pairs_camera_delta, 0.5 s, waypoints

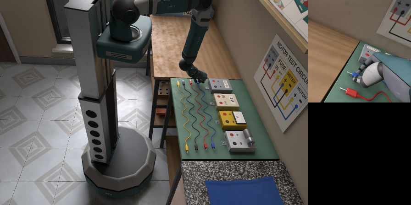R 280 -133 1453, -4 39 92, 100 10 1, 0, tips 16 36 124, 16 58 125, 6 44 67. Base. Camera 1762, 8 -68 -73

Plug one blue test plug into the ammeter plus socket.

position x=+8 y=-9 z=-93 rotation rx=-13.6 ry=+0.7 rz=-18.7 thumb thumb_x=+3 thumb_y=+28 thumb_z=-13 index index_x=+5 index_y=-28 index_z=-14 middle middle_x=+0 middle_y=+0 middle_z=-4 | base forward=+0 left=+0 turn_left=+0.0
